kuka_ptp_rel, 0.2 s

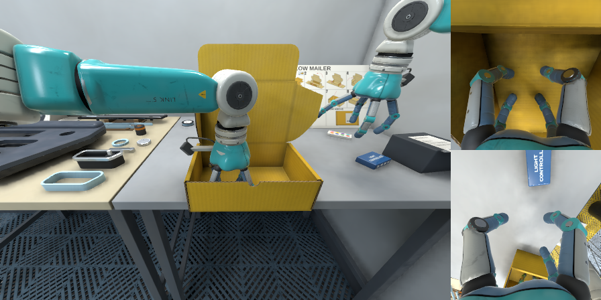R joints 69 59 -64 81 -96 82 62, 554 -338 949, 11 1 -99, -89 45 -9, 76, tips 0 -45 123, 45 0 123, 0 45 123, -93 0 110. L joints 69 12 -71 73 -113 86 118, 446 -10 833, 1 0 -100, 69 72 1, 57, tips 0 39 122, 33 0 121, 0 -31 121, -31 0 121. Torso joints 467. Base. Head 0 29. Camera 166 0 1087, 88 0 -48, 0 -100 0

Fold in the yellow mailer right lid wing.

R: PTP_REL {A1 0.62, A2 -1.56, A3 -0.23, A4 1.28, A5 -0.63, A6 0.47, A7 2.88}
R: GRIP(76.4)
L: PTP_REL {A1 0.03, A2 -0.08, A3 -0.01, A4 -0.07, A5 -0.01, A6 0.02, A7 0.02}
L: GRIP(62.0)
L: SET_thumb({thumb_x 0.0, thumb_y 2.0, thumb_z 1.1})
L: SET_index({index_x 1.7, index_y 0.0, index_z 0.9})
L: SET_middle({middle_x 0.0, middle_y -2.1, middle_z 0.8})
L: SET_ring({ring_x -2.0, ring_y 0.0, ring_z 1.1})
